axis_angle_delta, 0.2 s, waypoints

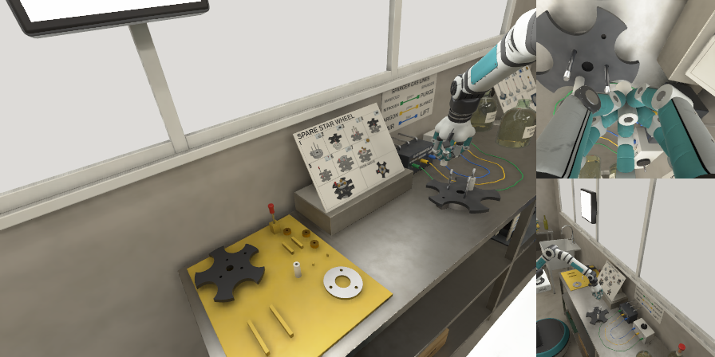R 524 -477 1027, 20 -19 -96, 76 -58 28, 14, tips 0 -14 147, 15 -5 146, 10 13 147, -9 12 147, -14 -4 147. Base. Camera 105 424 1489, 78 -39 -48, -52 -84 -16

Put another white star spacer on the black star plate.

position: -0.3 -4.3 -0.3; rotation: 0.25 0.39 -0.88 3.4; gripper: 0.0; thumb: 0.0 1.2 -0.6; index: -1.5 0.3 -0.9; middle: -1.2 -1.2 -0.9; ring: 1.0 -1.4 -1.0; little: 1.5 0.6 -0.9
base: 0.0 0.0 0.0
